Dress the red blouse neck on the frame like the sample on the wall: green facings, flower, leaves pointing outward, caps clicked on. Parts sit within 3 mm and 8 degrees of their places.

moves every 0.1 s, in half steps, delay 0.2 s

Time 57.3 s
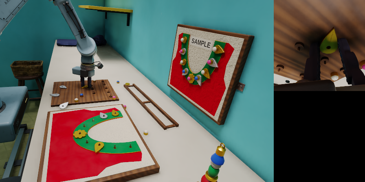C524 R445594459500600500404500528026e404473443

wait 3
R500492500
R500484500500502500500
R503470494500504500500
R505460482500510500500
R511464455500524500500
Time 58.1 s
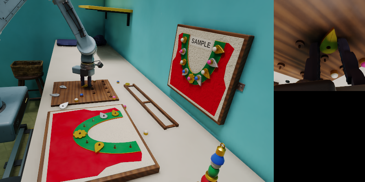C524 R445591459500600500404500529026e402471442

R518476430500540500500
R526488409500552500500
R527496397500558500500
R530500395500558500500
R530502393500560502500
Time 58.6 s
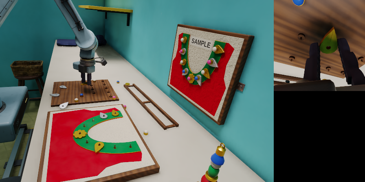C524 R450584442500600500419500559026e403466433

R528500393500562502500
R528500393498560500500
R530500393498560500500e538504463
R530502393500560500500e542508462
R530500391500560500500e543512466
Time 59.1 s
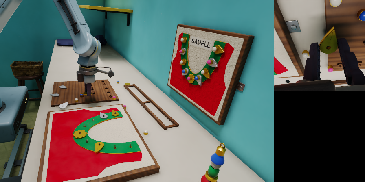C524 R458584413500600500464500593026e413466424

R528500395500560500500
R527502399500558500500
R526502407500552500500
R520502434500538500500
R510502457500524500500
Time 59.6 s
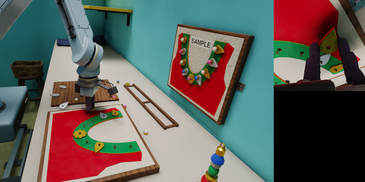C524 R465584384500600501519500598026e425471416

R505502481
R501500494498502500500
hold
R500500502500500500500
hold
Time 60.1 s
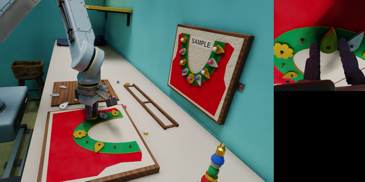C524 R467585376500600500534500594026e428472414

R500504500
R500506498
R500508498
R500510500
R500510502
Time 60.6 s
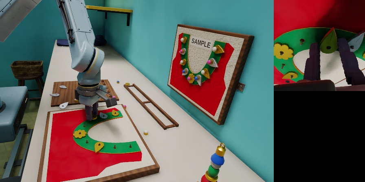C524 R467585376500600500534500594026e428473414

R500510500
R500508500
R500508500
hold
hold
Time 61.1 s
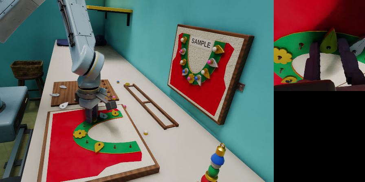C524 R467588376500600500534500594026e430474414

hold
R500500500498500498510
R500500500498500498505
R500500500500500500500
hold
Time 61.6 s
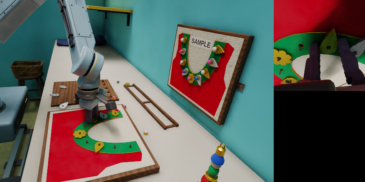C524 R467588376501600500534500594026e430474414

hold
hold
hold
hold
hold
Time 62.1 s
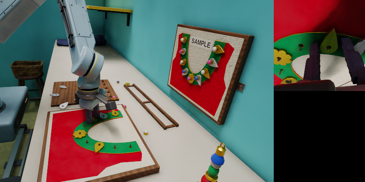C524 R467588376501600500534500594031e430474414

hold
R500492500
R498484502500496500503
R492476511500486500500
R485472522500472500500
R472478540500452500500
R464490555500434500500
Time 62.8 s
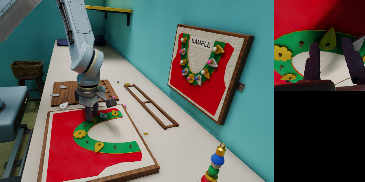C524 R466585378501600500527500596031e425470414

R458498565498424500500
R456500568498420500500
R456500568500420500500
R456500566500420500500
R456500566500420500500e467480493
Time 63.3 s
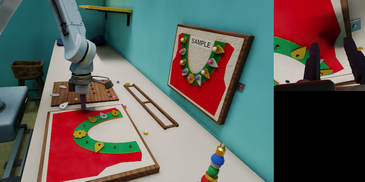C524 R456583394501600500463501593034e414462414

R456500566500420500500e468482495
R458500567500422500500e471486502
R456500568500422500500
R456500566500422500500
R456500566500422500500
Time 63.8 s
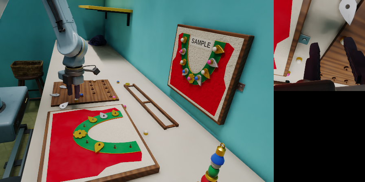C524 R444583412501600500409501542034e405458414

R458500567500422500500
R458500567500420500500
R458500565500422500500
R456500566500420500500
R456500566500420500500
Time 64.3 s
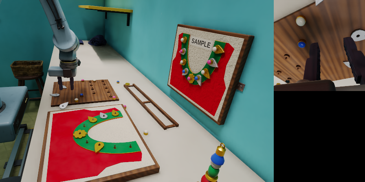C524 R432583430500600500405500469034e399457418

R456500568500420500500
R458500567500422500500
R458502567500424500500
R463506557500432500500
R469512548500442500500
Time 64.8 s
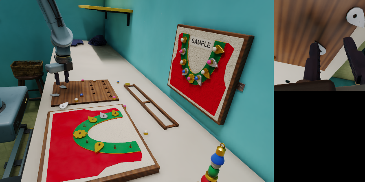C524 R421583448500600500452500413034e394457424

R481516532500464500500
R490516515500482500500
R495510503
hold
R500500500
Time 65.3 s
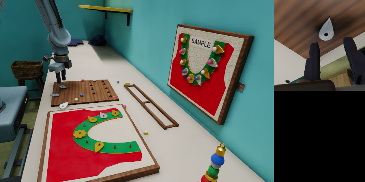C524 R415586457500600500487500401034e395460429

hold
hold
R502510502
R503520505500502500500
R503526505
R502526502
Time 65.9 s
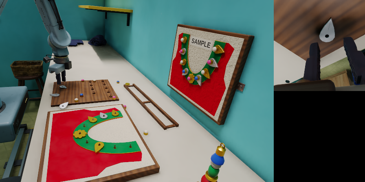C524 R415589458500600500486500401034e396461431

R500522500
R500516498
hold
hold
R500500500
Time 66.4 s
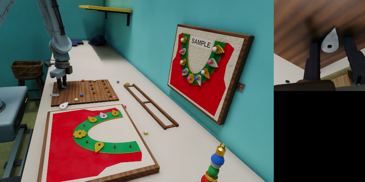C524 R415593458500600500486500401034e399465435

R500500500500500500487
hold
hold
hold
hold
hold
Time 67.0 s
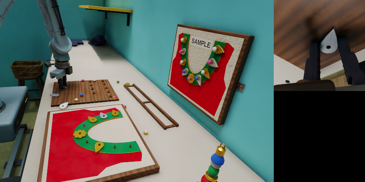C524 R415593458500600500486500401026e399465435

R500500500500500500490
hold
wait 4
R500492500
R500484500
R503468494500502500500
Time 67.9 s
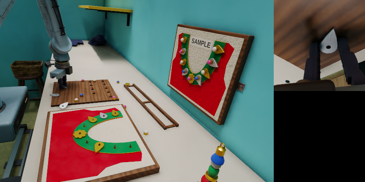C524 R415593458500600500486500401026e399464434

R508458485500506500500
R520462462500516500500
R533476440500526500500
R546488420500534500500
R550496408500538500500
